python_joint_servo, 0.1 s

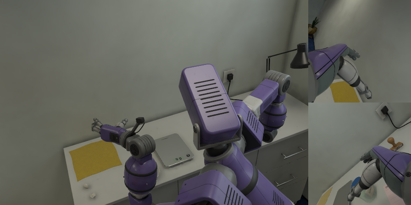R joints 77 122 -146 114 80 83 79, 146 -493 131, 91 37 -17, 37 -93 0, 96, tips 15 -12 123, 21 106 124, 4 106 125, -13 107 122. L joints 73 -4 -23 134 3 -95 89, 513 -24 416, 52 -82 -25, -85 -51 -12, 96, tips 15 12 123, 24 -105 124, 6 -106 125, -10 -40 66. Torso joints 415. Camera -30 694 1078, 36 -75 -56, -92 -39 -7
right.servo_j([1.341, 2.129, -2.544, 1.998, 1.395, 1.452, 1.387])
right.gripper.move(0.096)
right.move_thumb(0.015, -0.012, 0.123)
right.move_index(0.021, 0.106, 0.124)
right.move_middle(0.004, 0.106, 0.125)
right.move_ring(-0.013, 0.107, 0.122)
left.servo_j([1.271, -0.062, -0.401, 2.344, 0.054, -1.656, 1.559])
left.gripper.move(0.096)
left.move_thumb(0.015, 0.012, 0.123)
left.move_index(0.024, -0.105, 0.124)
left.move_middle(0.006, -0.106, 0.125)
left.move_ring(-0.010, -0.040, 0.066)
torso.move(0.415)

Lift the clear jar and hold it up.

right.servo_j([1.183, 1.920, -2.556, 1.954, 1.530, 1.674, 1.344])
left.servo_j([1.277, -0.064, -0.400, 2.348, 0.055, -1.664, 1.559])
torso.move(0.414)
